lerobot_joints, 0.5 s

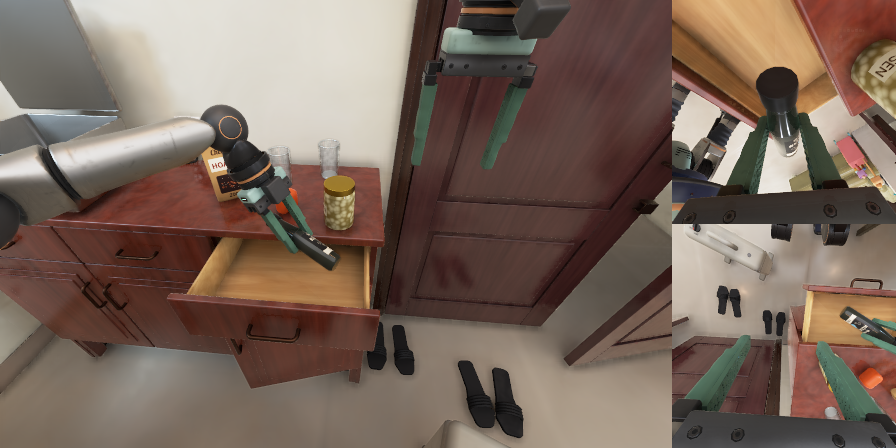R joints 139 10 -124 59 -38 100 -142, 476 -103 1129, 0 0 -100, 0 100 0, 80. L joints 102 40 -96 84 118 -76 -79, 500 128 935, -2 -42 -91, 86 -47 20, 34. Torso joints 253. Camera 125 11 1285, 77 9 -63, 12 -99 0
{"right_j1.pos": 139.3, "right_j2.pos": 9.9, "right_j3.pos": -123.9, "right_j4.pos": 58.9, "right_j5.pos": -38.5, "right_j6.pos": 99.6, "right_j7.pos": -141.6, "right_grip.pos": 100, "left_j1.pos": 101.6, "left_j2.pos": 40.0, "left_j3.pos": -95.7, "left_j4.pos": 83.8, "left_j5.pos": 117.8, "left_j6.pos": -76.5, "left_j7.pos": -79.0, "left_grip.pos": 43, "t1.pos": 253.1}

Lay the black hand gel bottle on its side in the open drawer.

{"right_j1.pos": 139.3, "right_j2.pos": 10.0, "right_j3.pos": -123.9, "right_j4.pos": 59.3, "right_j5.pos": -38.5, "right_j6.pos": 99.3, "right_j7.pos": -141.5, "right_grip.pos": 100, "left_j1.pos": 87.8, "left_j2.pos": 40.0, "left_j3.pos": -96.3, "left_j4.pos": 76.3, "left_j5.pos": 124.8, "left_j6.pos": -70.2, "left_j7.pos": -77.6, "left_grip.pos": 35, "t1.pos": 254.7}
